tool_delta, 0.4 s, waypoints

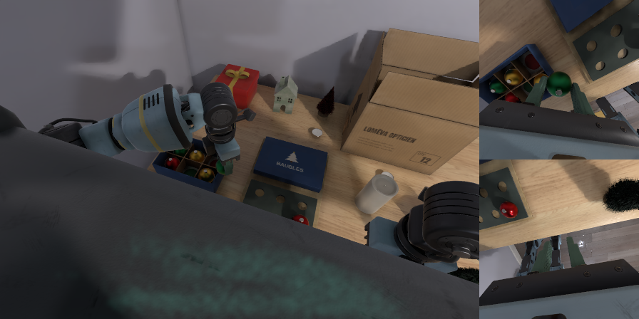R 266 481 105, 0 100 0, 94 -1 -35, 30. L -41 533 368, 1 100 1, 41 0 -91, 47. Base. Head 21 54. Camera 1430, 0 81 58, 100 0 0

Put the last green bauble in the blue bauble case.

R500500500 L413420511500500500498 B500500500 E500500
